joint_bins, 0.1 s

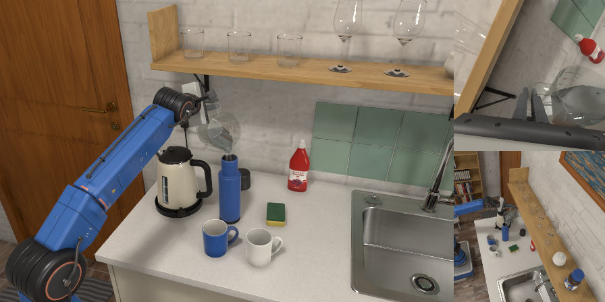R joints 15 0 69 12 41 58, 998 -222 1293, 94 -10 -33, -35 -30 -89, 10. Camera -63 -604 1751, 83 26 -50, 30 -95 -1

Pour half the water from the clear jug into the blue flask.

128 127 130 130 126 127 0
